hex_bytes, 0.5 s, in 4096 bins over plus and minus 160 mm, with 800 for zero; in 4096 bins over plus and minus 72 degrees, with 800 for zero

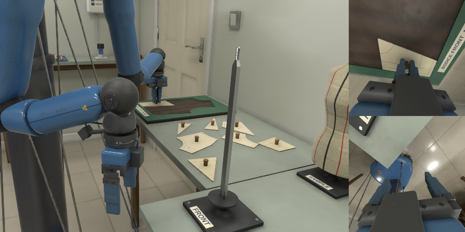R -102 383 576, 0 100 0, -19 0 -98, 94. L -76 421 1470, 0 100 0, -90 0 -43, 14. Base. Camera 456, 1 32 95, 100 -3 0

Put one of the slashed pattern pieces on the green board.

800800800800800800000800800800800800800994800800800
